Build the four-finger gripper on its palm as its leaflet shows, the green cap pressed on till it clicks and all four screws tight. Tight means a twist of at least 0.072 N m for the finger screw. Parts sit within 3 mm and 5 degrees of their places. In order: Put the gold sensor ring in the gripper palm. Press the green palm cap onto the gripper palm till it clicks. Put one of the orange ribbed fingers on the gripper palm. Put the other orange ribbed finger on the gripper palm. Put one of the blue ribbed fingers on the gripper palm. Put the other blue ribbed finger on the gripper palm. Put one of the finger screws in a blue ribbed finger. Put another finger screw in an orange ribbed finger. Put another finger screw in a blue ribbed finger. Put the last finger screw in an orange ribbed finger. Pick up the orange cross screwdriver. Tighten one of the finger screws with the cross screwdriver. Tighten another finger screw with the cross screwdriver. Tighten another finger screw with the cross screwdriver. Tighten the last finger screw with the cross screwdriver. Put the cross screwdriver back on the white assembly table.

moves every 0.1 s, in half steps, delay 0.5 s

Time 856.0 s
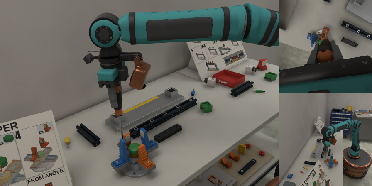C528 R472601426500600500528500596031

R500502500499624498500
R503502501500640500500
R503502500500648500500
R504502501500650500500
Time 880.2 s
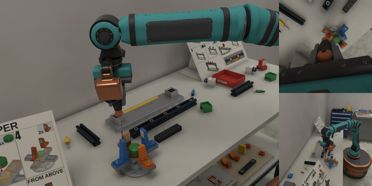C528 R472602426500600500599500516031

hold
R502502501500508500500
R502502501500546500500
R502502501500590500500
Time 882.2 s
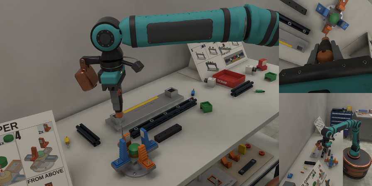C528 R473603426500600500464500407031

R501502498500652500500
R500502498500654500500
R502502500500654500500
R500502500500654500500
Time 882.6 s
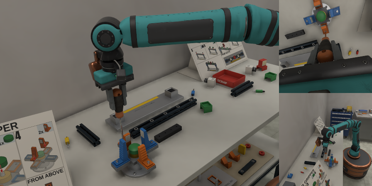C528 R473603426500600500408500461031

R500502500500652500500
R500500500500650500500
R501496501500616500500
R502488501
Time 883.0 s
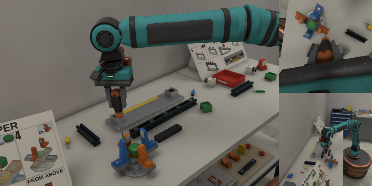C528 R472603425500600500408500540031

R503486499500498500500
R504486499500434500500
R505490497500386500500
R505494498500362500500
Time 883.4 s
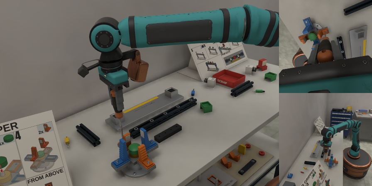C528 R472603425500600501462500592031

R506496499500354500500
R506496500500352500500
R506496501500350500500
R504496500498350501500
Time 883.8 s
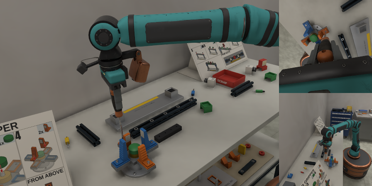C528 R472602425500600500447500585031

R504496501498350500500
R504496500500350502500
R504496501500350502500
R504496500499350502500
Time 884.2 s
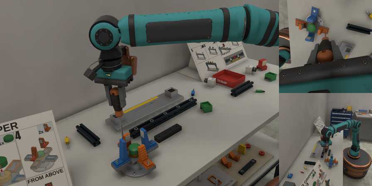C528 R472602425501600500402500522031

R503496502500350500500
R503496503500350500500
R503496501500350500500
R503496501500350500500
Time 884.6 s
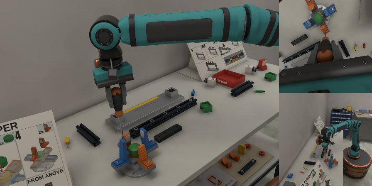C528 R473602426500600500417500445031

R502496502498350500500
R502496502498350500500
R502496500498350500500
R500496500500348500500
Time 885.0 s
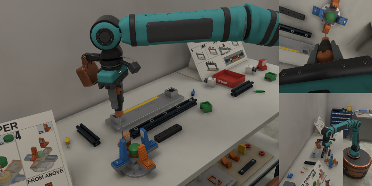C528 R473602426500600500482500402031

R500496500500348500500
R500496500500350500500
R502496499500350500500
R502498499500350500500
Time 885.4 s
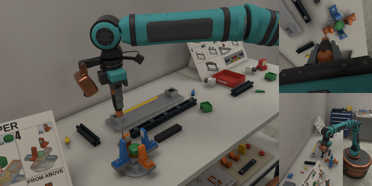C528 R473602426500600500559500419031

R502502498500378500500
R502508498500422500500
R502510499500462500500
hold
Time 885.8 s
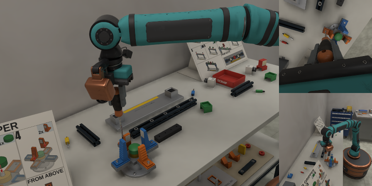C528 R472602426500600500599500487031

R503502499500494500500
hold
hold
hold
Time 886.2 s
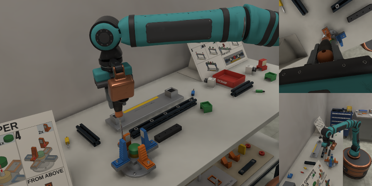C528 R472603426500600500592500538031

R502502501500534500500
R504502502500568500500
R504502502500598500500
R504502501500610500500
